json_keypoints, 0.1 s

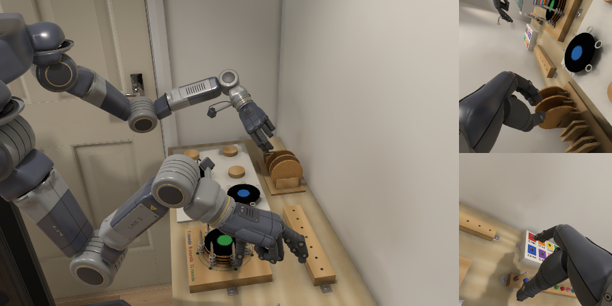R 540 -335 179, 21 -5 -98, 95 -22 21, 96, tips 15 -12 123, 23 101 126, 6 106 125, -10 40 66, -21 39 59. L 660 167 128, 56 -17 -81, 10 98 -14, 17, tips 15 -31 124, 23 -62 125, 6 -62 125, -10 -40 65, -21 -39 59. Base. Camera 402 -830 704, 12 86 -50, 99 -15 -3
{"right": {"points": [515.0, -328.7, 296.3, 484.7, -321.8, 166.7, 595.1, -347.6, 191.4], "thumb": [14.6, -12.4, 122.9], "index": [23.1, 101.0, 125.8], "middle": [6.3, 106.2, 125.2], "ring": [-9.8, 40.2, 65.7], "little": [-21.0, 39.0, 59.4]}, "left": {"points": [592.3, 188.3, 225.0, 661.5, 185.3, 125.3, 657.7, 149.3, 130.5], "thumb": [15.3, -30.6, 124.2], "index": [23.3, -61.9, 125.1], "middle": [5.9, -62.3, 125.0], "ring": [-9.7, -40.3, 65.1], "little": [-21.1, -39.2, 58.7]}, "base": [0.0, 0.0, 0.000]}

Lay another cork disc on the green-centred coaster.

{"right": {"points": [514.9, -329.0, 296.3, 484.5, -322.0, 166.7, 594.9, -347.8, 191.4], "thumb": [14.6, -11.6, 122.9], "index": [23.4, 104.7, 124.1], "middle": [6.3, 106.4, 125.2], "ring": [-9.8, 40.3, 65.8], "little": [-20.7, 39.0, 59.4]}, "left": {"points": [598.4, 188.7, 216.1, 667.6, 183.7, 116.8, 664.3, 152.6, 121.2], "thumb": [15.3, -35.5, 122.2], "index": [23.3, -59.9, 124.1], "middle": [5.9, -60.3, 124.0], "ring": [-9.8, -40.3, 64.1], "little": [-21.1, -39.2, 57.7]}}
